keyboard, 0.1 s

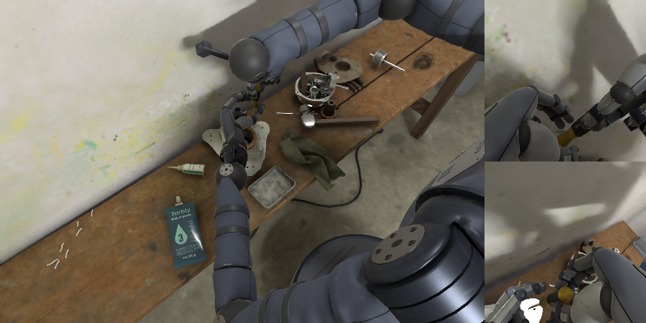R 16 589 573, -5 100 5, 39 -3 92, 14, tips 15 31 124, 24 60 125, 6 59 125, -10 43 56, -22 42 51. L 9 634 573, 67 7 74, 74 7 -67, 29, tips 14 -24 125, 24 -68 125, 6 -69 125, -10 -40 66, -21 -39 59. Base. Camera 783, -3 85 53, 100 3 0

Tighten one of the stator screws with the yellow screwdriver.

R> x14 thumb 1 1 0
